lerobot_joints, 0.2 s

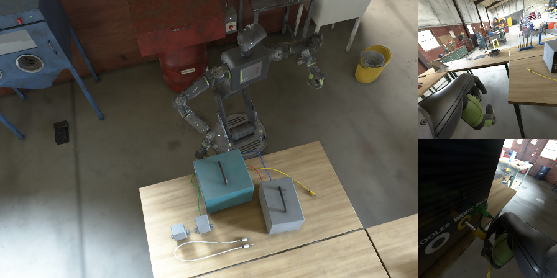R joints 71 81 -103 105 28 -66 141, 440 -522 27, 38 2 -92, 14 -99 3, 0, tips 17 36 107, 19 53 109, 7 45 62, -11 43 55, -22 42 50. L joints 24 86 7 140 69 -78 75, 400 300 337, 34 -24 -91, -91 -32 -26, 15, tips 17 -26 107, 17 -68 108, 6 -43 75, -10 -40 67, -21 -39 59. Torso joints 475. Base. Camera 1391 -797 2040, -48 17 -86, 42 91 -6
{"right_j1.pos": 71.1, "right_j2.pos": 80.6, "right_j3.pos": -102.9, "right_j4.pos": 105.4, "right_j5.pos": 28.1, "right_j6.pos": -66.0, "right_j7.pos": 141.1, "right_grip.pos": 0, "right_thumb_x.pos": 17.1, "right_thumb_y.pos": 36.0, "right_thumb_z.pos": 106.7, "right_index_x.pos": 18.8, "right_index_y.pos": 52.5, "right_index_z.pos": 109.2, "right_middle_x.pos": 6.5, "right_middle_y.pos": 45.4, "right_middle_z.pos": 62.1, "right_ring_x.pos": -10.6, "right_ring_y.pos": 43.3, "right_ring_z.pos": 55.3, "right_little_x.pos": -22.2, "right_little_y.pos": 42.1, "right_little_z.pos": 50.4, "left_j1.pos": 24.1, "left_j2.pos": 85.9, "left_j3.pos": 7.5, "left_j4.pos": 140.0, "left_j5.pos": 69.0, "left_j6.pos": -77.8, "left_j7.pos": 74.8, "left_grip.pos": 16, "left_thumb_x.pos": 17.3, "left_thumb_y.pos": -25.8, "left_thumb_z.pos": 106.5, "left_index_x.pos": 17.2, "left_index_y.pos": -68.3, "left_index_z.pos": 107.9, "left_middle_x.pos": 6.3, "left_middle_y.pos": -43.4, "left_middle_z.pos": 74.7, "left_ring_x.pos": -10.0, "left_ring_y.pos": -39.8, "left_ring_z.pos": 66.6, "left_little_x.pos": -21.4, "left_little_y.pos": -39.4, "left_little_z.pos": 59.5, "t1.pos": 474.8, "forward.pos": 0.0, "left.pos": 0.0, "turn_left.pos": 0.0}

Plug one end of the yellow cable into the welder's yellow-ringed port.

{"right_j1.pos": 70.9, "right_j2.pos": 80.2, "right_j3.pos": -102.9, "right_j4.pos": 104.4, "right_j5.pos": 28.3, "right_j6.pos": -65.3, "right_j7.pos": 140.8, "right_grip.pos": 0, "right_thumb_x.pos": 19.1, "right_thumb_y.pos": 50.0, "right_thumb_z.pos": 99.2, "right_index_x.pos": 21.8, "right_index_y.pos": 39.5, "right_index_z.pos": 99.7, "right_middle_x.pos": 6.5, "right_middle_y.pos": 45.4, "right_middle_z.pos": 62.1, "right_ring_x.pos": -10.1, "right_ring_y.pos": 42.9, "right_ring_z.pos": 55.5, "right_little_x.pos": -21.5, "right_little_y.pos": 42.6, "right_little_z.pos": 50.4, "left_j1.pos": 24.4, "left_j2.pos": 86.6, "left_j3.pos": 6.7, "left_j4.pos": 140.0, "left_j5.pos": 69.1, "left_j6.pos": -77.1, "left_j7.pos": 75.2, "left_grip.pos": 16, "left_thumb_x.pos": 17.3, "left_thumb_y.pos": -25.9, "left_thumb_z.pos": 106.5, "left_index_x.pos": 17.1, "left_index_y.pos": -68.2, "left_index_z.pos": 107.9, "left_middle_x.pos": 6.3, "left_middle_y.pos": -43.3, "left_middle_z.pos": 74.7, "left_ring_x.pos": -10.0, "left_ring_y.pos": -39.8, "left_ring_z.pos": 66.5, "left_little_x.pos": -21.1, "left_little_y.pos": -39.4, "left_little_z.pos": 59.2, "t1.pos": 474.7, "forward.pos": 0.1, "left.pos": 0.1, "turn_left.pos": 0.0}
